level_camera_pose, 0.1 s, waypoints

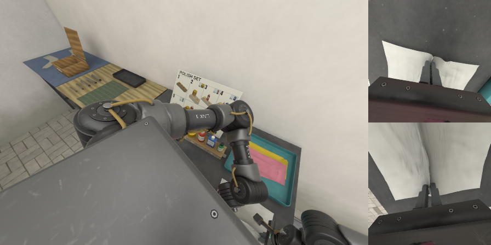R 324 696 -55, 0 100 0, 56 0 83, 9. L 160 696 69, 0 100 -1, 57 1 82, 2. Base. Camera 709, 0 78 63, 100 0 0
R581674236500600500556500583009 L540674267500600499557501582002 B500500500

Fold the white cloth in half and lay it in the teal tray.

R581674236500600500557500583005 L540674268500600500558500581002
